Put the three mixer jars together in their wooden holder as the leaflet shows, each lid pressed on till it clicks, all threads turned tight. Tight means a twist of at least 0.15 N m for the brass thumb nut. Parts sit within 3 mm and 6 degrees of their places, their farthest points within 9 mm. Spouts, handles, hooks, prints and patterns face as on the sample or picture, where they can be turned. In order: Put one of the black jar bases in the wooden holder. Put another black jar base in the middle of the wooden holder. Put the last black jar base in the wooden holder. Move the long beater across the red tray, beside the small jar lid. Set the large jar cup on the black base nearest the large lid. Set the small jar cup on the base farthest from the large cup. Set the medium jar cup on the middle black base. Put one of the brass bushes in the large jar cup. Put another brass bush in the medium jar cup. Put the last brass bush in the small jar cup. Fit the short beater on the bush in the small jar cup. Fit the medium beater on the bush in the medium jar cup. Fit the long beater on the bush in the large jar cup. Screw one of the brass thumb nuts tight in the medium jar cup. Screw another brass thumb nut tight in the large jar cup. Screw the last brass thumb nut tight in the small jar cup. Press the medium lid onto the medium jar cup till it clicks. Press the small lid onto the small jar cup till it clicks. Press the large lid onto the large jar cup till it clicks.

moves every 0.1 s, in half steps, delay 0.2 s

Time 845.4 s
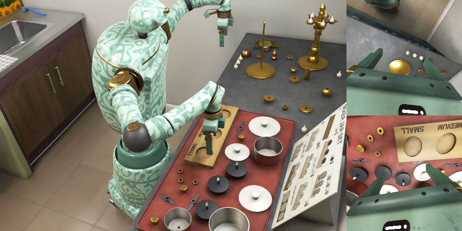C539 R516730489500600500526500597110e456682450 L545717659500600500525500597110e502685712

hold
hold
R502502498500500500460
R512506492500500500460
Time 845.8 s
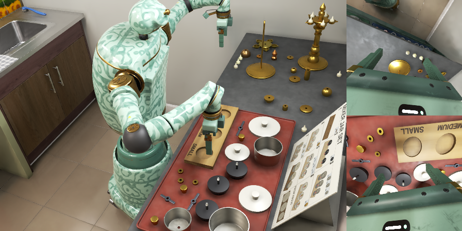C539 R516729489500600500526500597110e456682450 L544717659500600500525500597110e502686713

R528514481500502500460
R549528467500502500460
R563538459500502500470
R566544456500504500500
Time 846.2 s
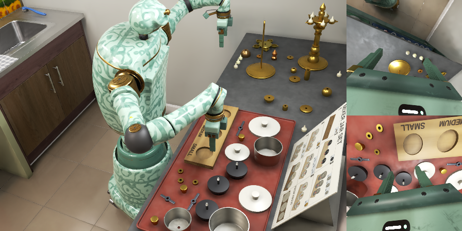C539 R519731487500600500526500596056e457683451 L544717659500600500525500597110e502686712

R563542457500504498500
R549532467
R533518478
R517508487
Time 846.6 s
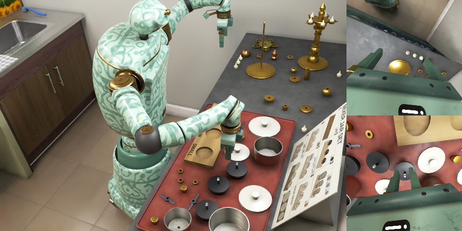C539 R532739479499600500529500596026e465687453 L544717659500600500525500597110e502686712

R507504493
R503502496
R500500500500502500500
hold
